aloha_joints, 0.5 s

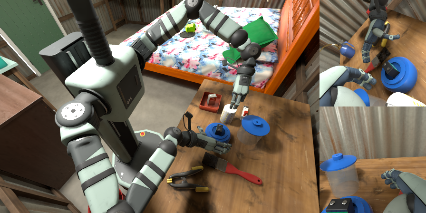R joints 77 42 77 127 7 60 -17, 484 -1 841, 30 76 -57, 93 -37 0, 81, tips 13 -31 89, 18 110 90, 3 110 91, -11 111 88. L joints 130 29 28 85 5 -51 -94, 534 160 910, 0 0 -100, -3 100 0, 66, tips 13 0 104, 20 -79 106, 6 -79 105, -8 -34 55. Torso joints 635. Base. Camera 433 -351 1398, -31 59 -75, 93 36 -10
[2.267, 0.511, 0.490, 1.488, 0.080, -0.898, -1.638, 0.82, 0.013, 0.000, 0.104, 0.020, -0.079, 0.106, 0.006, -0.079, 0.105, -0.008, -0.034, 0.055, 1.344, 0.732, 1.349, 2.210, 0.128, 1.048, -0.296, 1.00, 0.013, -0.031, 0.089, 0.018, 0.110, 0.090, 0.003, 0.110, 0.091, -0.011, 0.111, 0.088, 0.635, 0.000, 0.000, 0.000]

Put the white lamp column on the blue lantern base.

[2.164, 0.506, 0.467, 1.481, 0.034, -0.821, -1.678, 0.82, 0.013, 0.000, 0.104, 0.020, -0.079, 0.105, 0.006, -0.079, 0.105, -0.008, -0.034, 0.054, 1.305, 0.594, 1.253, 2.072, -0.077, 1.052, -0.413, 1.00, 0.013, -0.031, 0.089, 0.018, 0.110, 0.090, 0.003, 0.110, 0.092, -0.011, 0.111, 0.088, 0.635, 0.000, 0.000, 0.000]
